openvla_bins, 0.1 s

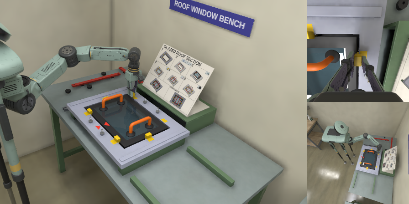R -126 -58 1616, -9 84 54, 77 -28 57, 19. Base. Camera 953, 8 -84 -53

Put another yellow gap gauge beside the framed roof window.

128 130 129 128 128 128 24 128 128 128
